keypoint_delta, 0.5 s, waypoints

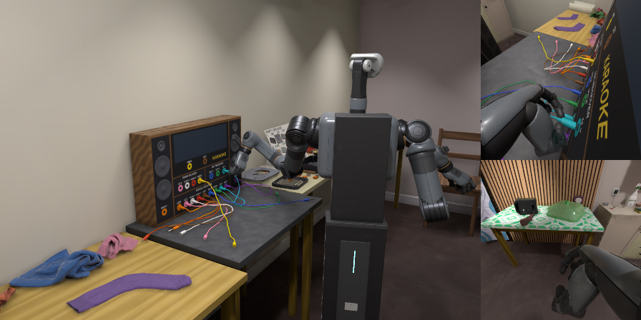R 989 566 1644, 33 84 43, 65 13 -75, 10, tips 17 28 107, 26 65 109, 6 44 75, -13 40 67. L -67 575 1983, -59 76 27, -8 -39 92, 0, tips 14 -35 108, 25 -54 110, 6 -45 63, -14 -43 56. Base. Camera 702, 0 25 97, 100 1 0

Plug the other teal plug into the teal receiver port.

R499500501503500496497499503t501500500i500500500m500501500r500500501 L495498504500500500500500500t507478487i499521484m500500501r500500501
